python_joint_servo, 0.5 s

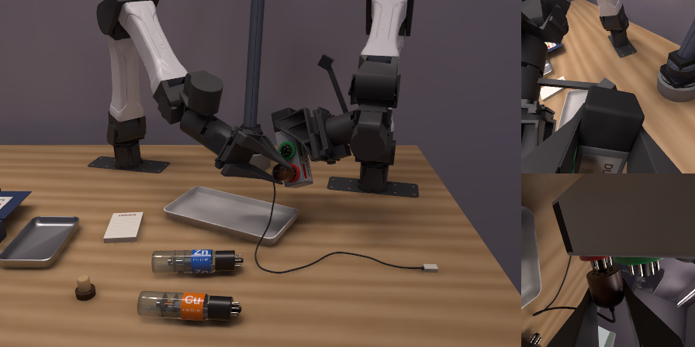R joints 52 12 125 -24 73 60, 291 137 923, 31 88 -36, -26 44 86, 31. L joints 3 -19 139 70 25 52, 180 123 976, -13 -90 -41, -86 31 -41, 49. Camera 1096 294 1299, -88 -22 -42, -23 97 -1
right.servo_j([0.909, 0.202, 2.177, -0.422, 1.273, 1.052])
right.gripper.move(0.031)
left.servo_j([0.061, -0.333, 2.430, 1.214, 0.431, 0.915])
left.gripper.move(0.049)

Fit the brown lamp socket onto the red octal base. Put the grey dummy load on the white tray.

right.servo_j([0.918, 0.202, 2.197, -0.442, 1.294, 1.067])
right.gripper.move(0.021)
left.servo_j([0.061, -0.328, 2.431, 1.222, 0.432, 0.913])
left.gripper.move(0.039)
